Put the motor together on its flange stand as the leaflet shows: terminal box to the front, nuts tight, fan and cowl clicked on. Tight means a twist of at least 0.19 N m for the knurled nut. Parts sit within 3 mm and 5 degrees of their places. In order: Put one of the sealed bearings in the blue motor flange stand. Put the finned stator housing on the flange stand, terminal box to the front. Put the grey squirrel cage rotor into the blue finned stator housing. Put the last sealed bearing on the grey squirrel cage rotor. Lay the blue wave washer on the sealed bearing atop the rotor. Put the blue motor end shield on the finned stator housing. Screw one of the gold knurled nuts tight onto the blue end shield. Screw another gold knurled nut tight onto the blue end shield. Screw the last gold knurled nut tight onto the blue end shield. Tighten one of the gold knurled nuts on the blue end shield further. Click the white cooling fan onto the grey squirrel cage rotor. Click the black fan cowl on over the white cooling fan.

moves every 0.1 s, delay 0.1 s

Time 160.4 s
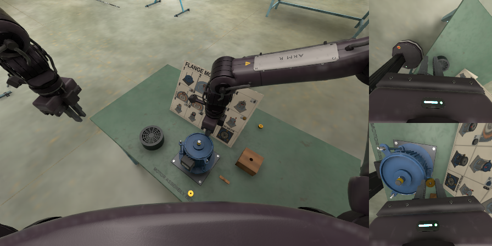C555 R525630328500600500551500586023e586528301 L409600322500600500517500599011e377522256

R503500498500550499500e501509502
R503500498499550499500
R503500498499550500500
R503500498500550500500e501507501
R503500498500550500500e497499501
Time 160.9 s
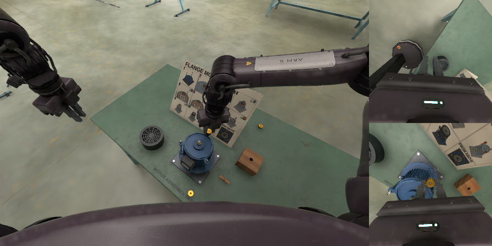C555 R525630328500600500599500510023e588534301 L409600322500600500517500599011e377522256

R503500498500550500500
R503500498500547500514e499505501
R503500498500533500512
R503500498500517500500
R503500498499508500500
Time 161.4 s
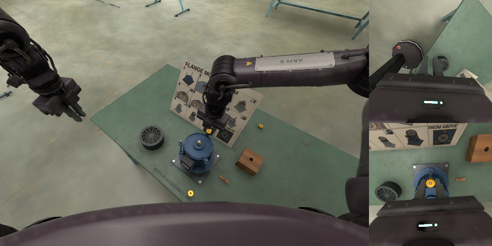C555 R525630328500600500580500439024e589534301 L409600322500600500517500599011e377522256

R501499499500503500500
hold
hold
hold
R501500499
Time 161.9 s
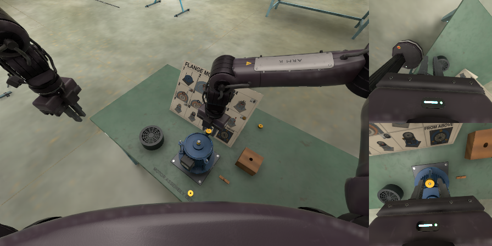C555 R525630328500600500577500436035e588535301 L409600323500600500517500599011e377522256

hold
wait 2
R501492499e499491499
R502483499500499500506e498481497
R509472502500496500500e503479493
R519465506500493500500e510474487
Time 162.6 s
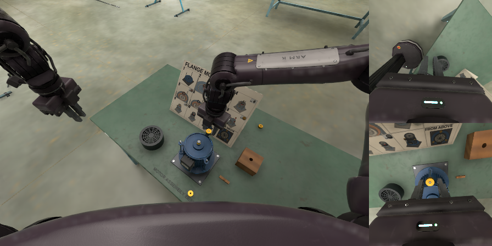C555 R525627328500600500577500437035e588531300 L409600323500600500517500599011e377522256

R532467511500488500500e516472481
R542473515500483500500e518480480
R545477517499481500500e519488481
R545478517499480500500e516491483
R546478518500480500500e514492484
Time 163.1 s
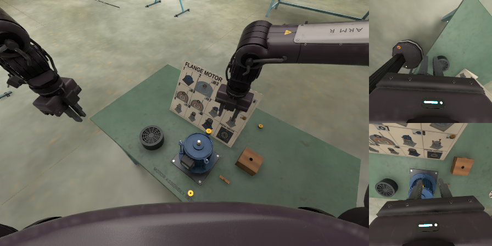C555 R542611335500600500591500458041e597519291 L409600323500600500517500599011e377522257

R546479517500481500500e511492486
R546482517500481500500
R547485518500480499500
R549491518500480499500
R549495518501480500500
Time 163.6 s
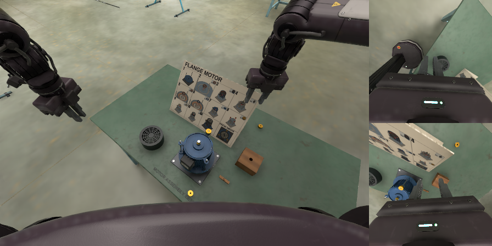C555 R567601345500600499600500494041e604516283 L408600323500600500517500599011e377522257

R549499519501480500500
R548503518500480500500
R545513517500479500500
R541524515501478499500
R533535512501479499500e497523516
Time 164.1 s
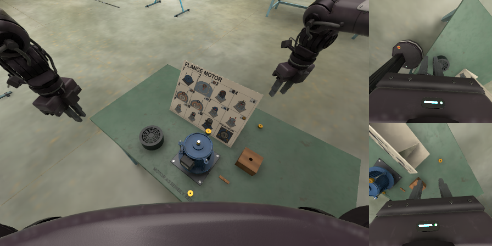C555 R594603356499600499595501532041e604517284 L408600323500600500517500599011e377522257

R524543509500481500500e499532516
R517548505500485500500e501538514
R511550503501490500500e501537511
R505551500501495500500e498535510
R501551499e497536509
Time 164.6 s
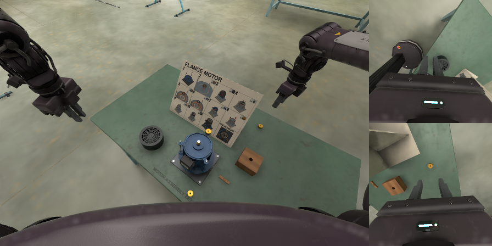C555 R606627361500600499580501560041e604534290 L408600322500600500517500599011e376522256

R499551498e495537509
R500549498e490530510
R500541498e489525509
R499529499e490521508
R499518499e491513506
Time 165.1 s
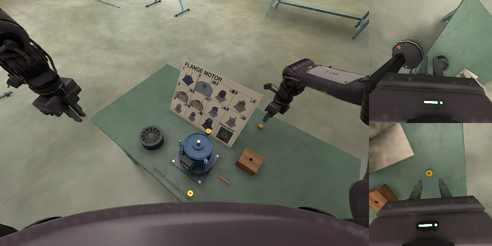C555 R607653361500600499579501561041e602550294 L408600322500600500517500599011e376522256

R499509499
R500502498
R500500498
hold
hold
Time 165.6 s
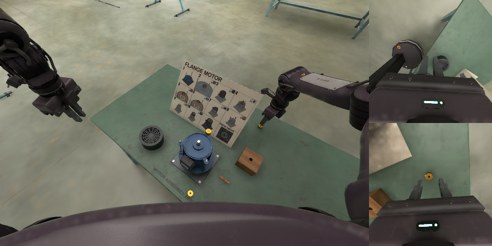C555 R607659361500600500580500561041e600553295 L408600322500600500517500599011e376522256

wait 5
R499499498
R498499498
hold
hold
hold
R499504498
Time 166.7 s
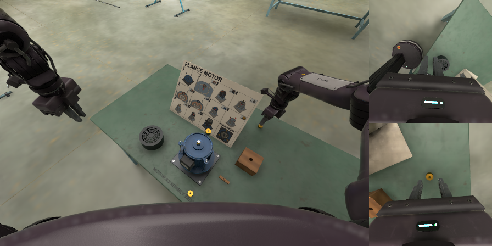C555 R606659361500600500580500561041e600553294 L408600323500600500517500599011e377522256

R499510498
R498517497
R497521497
R498519498
R499512498
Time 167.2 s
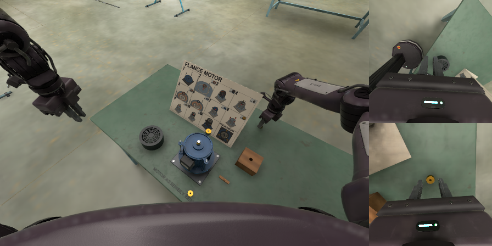C555 R606666360500600500579500561041e598558296 L408600323500600500517500599011e376522256

R499505498
hold
hold
R500499499500500500474
hold
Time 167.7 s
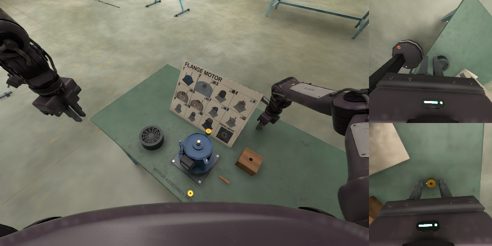C555 R605670360500600500579500561041e597560296 L408600322500600500517500599011e376522256

hold
hold
hold
hold
hold
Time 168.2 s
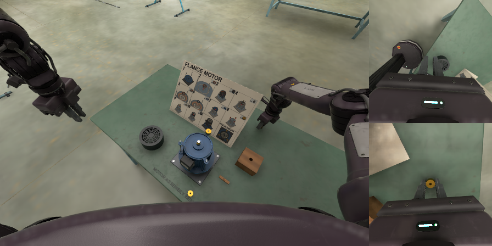C555 R605670360500600499579500561024e596560296 L408600322500600500517500599011e376522256

hold
R500492498
R500482498
R500469499
R499458499
R499450498
